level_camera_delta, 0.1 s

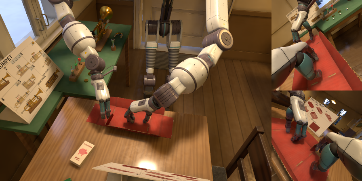R -146 801 680, 3 97 -23, 21 -23 -95, 49, tips 22 23 153, 30 93 155, 6 93 154. L 28 829 651, 0 100 0, 98 0 -19, 42, tips 22 -29 153, 30 -91 154, 6 -92 154. Camera 1591, 1 69 72, 100 -1 0

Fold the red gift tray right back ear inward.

R472486523488508499501t500500500i500500500m500500500 L503512500500500499506t500505501i500499500m500499500
